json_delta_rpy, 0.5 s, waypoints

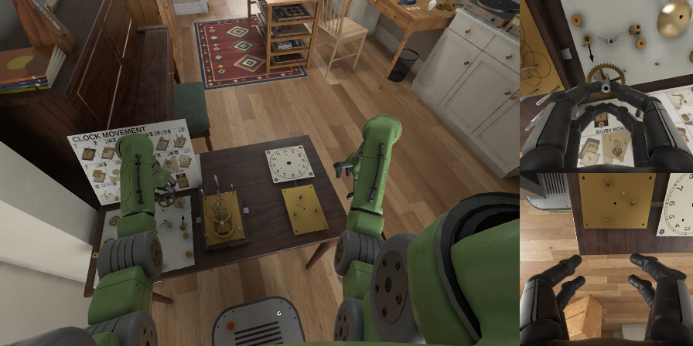R 432 -398 208, 0 0 -100, 100 0 0, 69, tips 18 -43 147, 18 42 147, -18 42 147, -18 -42 146. L 580 236 134, 1 0 -100, 22 98 0, 6, tips 19 10 146, 18 -12 146, -18 -5 145, -18 6 145. Base. Camera 104 -15 862, 55 -12 -82, -21 -98 0

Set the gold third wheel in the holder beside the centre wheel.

{"right": {"position": {"x": -0.1, "y": -0.6, "z": -0.2}, "thumb": {"thumb_x": 0.0, "thumb_y": 0.1, "thumb_z": -0.3}, "index": {"index_x": 0.0, "index_y": 0.3, "index_z": -0.1}, "middle": {"middle_x": 0.0, "middle_y": 0.3, "middle_z": -0.1}, "ring": {"ring_x": 0.0, "ring_y": -0.4, "ring_z": 0.0}}, "left": {"position": {"x": -45.6, "y": -151.6, "z": 32.7}, "rotation": {"roll": 0.0, "pitch": 0.5, "yaw": 23.6}, "grip": 0.00, "thumb": {"thumb_x": 0.0, "thumb_y": -13.0, "thumb_z": -5.9}, "index": {"index_x": 0.0, "index_y": 19.3, "index_z": -8.8}, "middle": {"middle_x": 0.0, "middle_y": 16.9, "middle_z": -8.2}, "ring": {"ring_x": 0.0, "ring_y": -16.4, "ring_z": -8.5}}, "base": {"forward": 0.1, "left": -0.2, "turn_left": 0.0}}
